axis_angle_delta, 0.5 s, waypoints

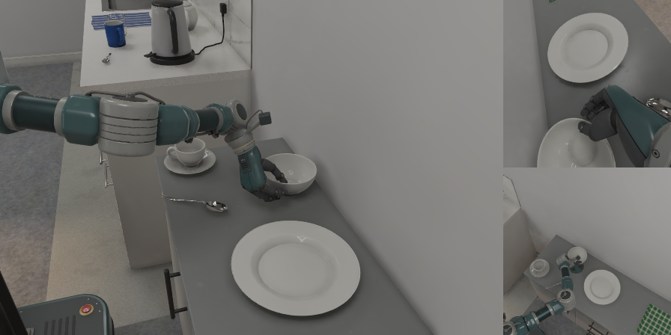R 712 -192 57, 76 4 -65, -42 -73 -54, 11, tips 15 30 124, 21 56 125, 4 56 126, -13 52 122, -28 55 109. Camera 378 -995 680, 25 80 -54, 95 -30 1

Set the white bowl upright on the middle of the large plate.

position: 0.0 0.1 0.0; rotation: -0.58 0.12 0.81 0.7; gripper: 0.0; thumb: 0.3 2.4 -0.8; index: -0.1 -1.3 -0.5; middle: 0.1 -0.6 -0.3; ring: 0.0 -0.4 -0.2; little: 0.0 -0.3 0.0
